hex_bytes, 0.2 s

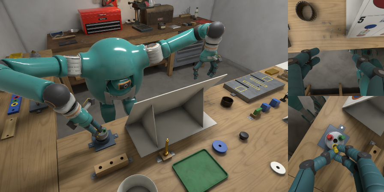R -206 509 414, 23 95 19, 87 -11 -48, 0, tips 0 -9 144, 12 10 147, -12 1 144. L 316 445 740, -1 100 1, -94 -1 -33, 74, tips 0 46 145, 12 -45 146, -12 -45 146. Base. Camera 603, -1 62 78, 100 1 0

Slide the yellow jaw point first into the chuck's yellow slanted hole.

7F97F385C800800800FFF80080080080080080080080080080080080080080080069D800800800800800800800800800800800800
